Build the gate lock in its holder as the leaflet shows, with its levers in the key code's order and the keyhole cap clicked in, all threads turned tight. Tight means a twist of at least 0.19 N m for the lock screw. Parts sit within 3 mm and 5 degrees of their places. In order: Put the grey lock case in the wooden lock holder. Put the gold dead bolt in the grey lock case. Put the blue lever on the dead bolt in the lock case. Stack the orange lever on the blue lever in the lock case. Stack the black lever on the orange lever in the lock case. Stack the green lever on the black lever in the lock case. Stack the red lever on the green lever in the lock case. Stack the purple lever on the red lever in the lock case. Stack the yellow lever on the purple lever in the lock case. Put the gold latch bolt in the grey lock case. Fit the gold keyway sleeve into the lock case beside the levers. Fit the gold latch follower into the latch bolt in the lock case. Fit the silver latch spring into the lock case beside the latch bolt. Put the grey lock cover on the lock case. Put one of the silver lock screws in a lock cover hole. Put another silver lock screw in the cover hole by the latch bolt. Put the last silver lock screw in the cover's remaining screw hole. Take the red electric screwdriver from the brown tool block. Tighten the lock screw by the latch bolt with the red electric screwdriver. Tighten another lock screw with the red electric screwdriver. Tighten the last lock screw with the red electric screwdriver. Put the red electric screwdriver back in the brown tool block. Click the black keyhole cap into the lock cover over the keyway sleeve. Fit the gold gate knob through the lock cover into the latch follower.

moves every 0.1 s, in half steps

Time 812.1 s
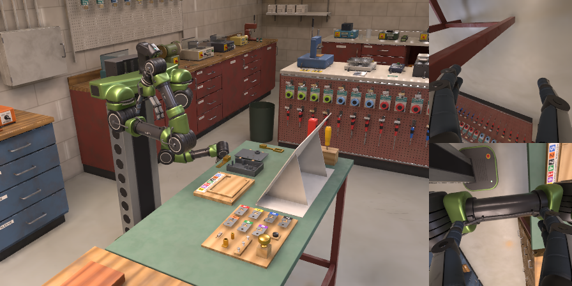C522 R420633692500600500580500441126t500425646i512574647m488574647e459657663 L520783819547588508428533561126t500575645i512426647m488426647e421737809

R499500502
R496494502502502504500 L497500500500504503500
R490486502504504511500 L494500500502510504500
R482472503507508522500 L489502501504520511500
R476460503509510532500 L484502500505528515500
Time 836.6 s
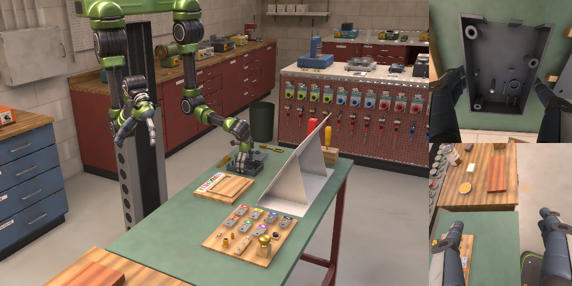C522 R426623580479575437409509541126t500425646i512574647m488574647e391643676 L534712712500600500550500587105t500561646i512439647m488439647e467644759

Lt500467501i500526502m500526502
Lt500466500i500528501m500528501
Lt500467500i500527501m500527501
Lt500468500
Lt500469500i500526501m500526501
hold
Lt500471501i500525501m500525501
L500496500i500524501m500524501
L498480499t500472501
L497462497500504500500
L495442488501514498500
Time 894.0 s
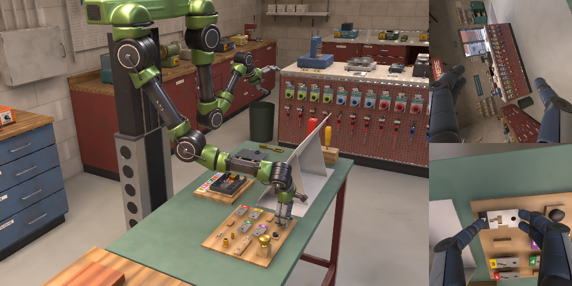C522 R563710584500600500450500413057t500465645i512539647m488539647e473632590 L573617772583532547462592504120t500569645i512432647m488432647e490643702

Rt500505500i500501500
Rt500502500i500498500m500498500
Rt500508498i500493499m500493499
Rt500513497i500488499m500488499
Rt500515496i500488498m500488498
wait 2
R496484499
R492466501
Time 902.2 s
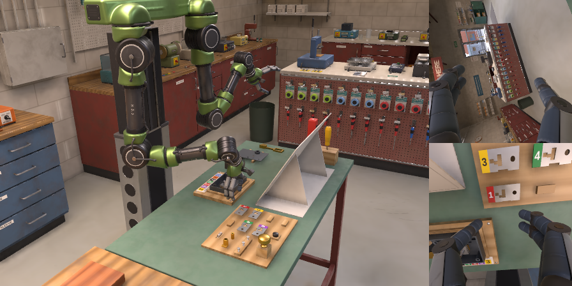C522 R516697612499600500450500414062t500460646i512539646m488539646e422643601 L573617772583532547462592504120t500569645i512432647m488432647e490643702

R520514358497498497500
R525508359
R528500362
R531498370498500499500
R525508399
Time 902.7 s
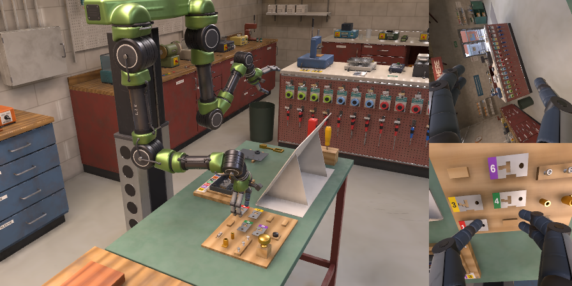C522 R522698584500600500450500413062t500460646i512539646m488539646e431644600 L573617772583532547462592504120t500569645i512432647m488432647e490643702

R516524434500500500500
R506528466
R502522486
R498516496
R498512499
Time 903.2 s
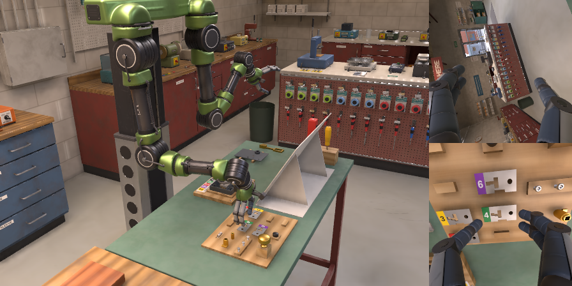C522 R524703578500600500450500413062t500460646i512539646m488539646e436643598 L573617772583532547462592504120t500569645i512432647m488432647e490643702

hold
hold
hold
R497500500
hold
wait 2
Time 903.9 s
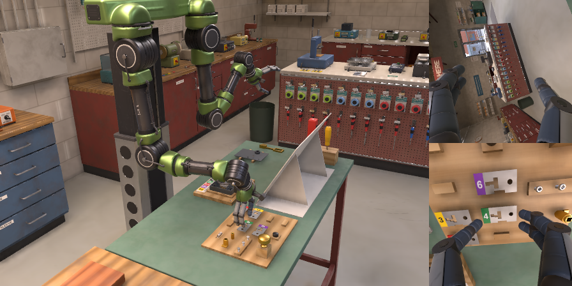C522 R524704578500600500450500413062t500460646i512539646m488539646e436643598 L573617772583532547462592504120t500569645i512432647m488432647e490643702

R497512503
R497524503
R497534503
R497532500
R497524500
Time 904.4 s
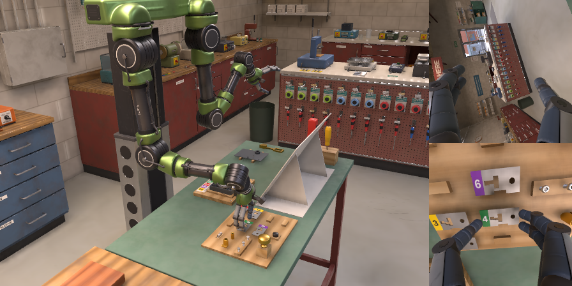C522 R524708578499600500450500413062t500460646i512539646m488539646e436643598 L573617772583532547462592504120t500569645i512432647m488432647e490643702

R497512500
hold
hold
Rt500504500i500496500m500496500
Rt500505500i500495500m500495500
Rt500505500
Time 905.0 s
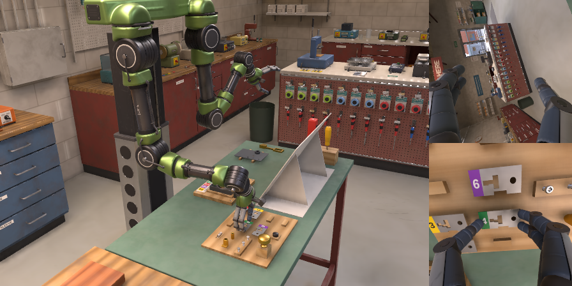C522 R524710578500600500450500413057t500463646i512537646m488536646e437643598 L573617772583532547462592504120t500569645i512432647m488432647e490643702

Rt500505500i500495500m500495500
Rt500505500i500495500m500500501
Rt500505500i500500501
Rt500504499i500498500m500498500
Rt500509498i500493499m500493499
Rt500515496i500488498m500488498
Rt500516496i500487497m500487497
hold
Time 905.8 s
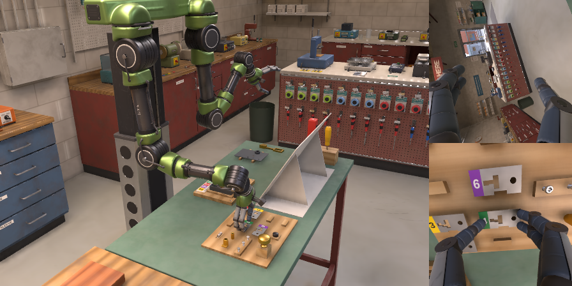C522 R524710578500600500450500413054t500465645i512536647m488536647e437643598 L573617772583532547462592504120t500569645i512432647m488432647e490643702

hold
R497484500i500487498
R496468505
R492452525
R488448550
R480450584498500499500
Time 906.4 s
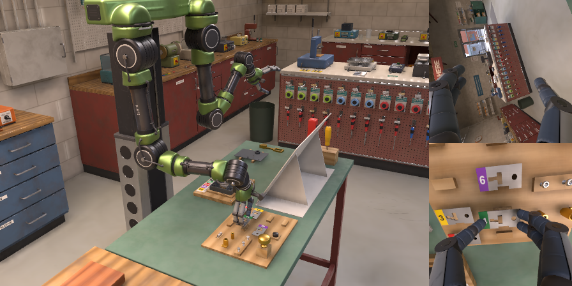C522 R523704582500600500450500413054t500465645i512536647m488536647e434644599 L573617772583532547462592504120t500569645i512432647m488432647e490643702

R477452608
R474460624
R476464631500498500500
R479470633
R480476634
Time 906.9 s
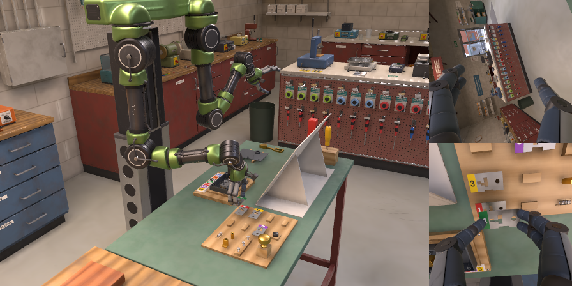C522 R519696603500600498450499413054t500465645i512536647m488536647e424644602 L573617772583532547462592504120t500569645i512432647m488432647e490643702

R479480636503498500500
R479486636
R478488638
R478494638
R475498638
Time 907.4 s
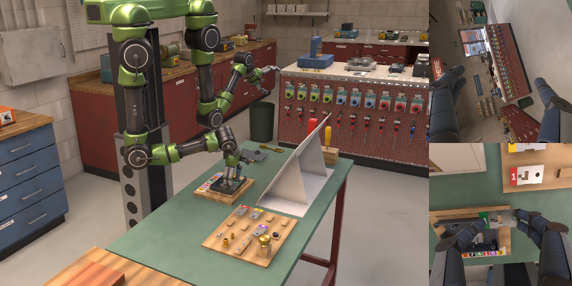C522 R515693634500600499451499413054t500465645i512536647m488536647e422643599 L573617772583532547462592504120t500569645i512432647m488432647e490643702

R473500636
R470504634503502500500
R470508625
R475522592
R483532559
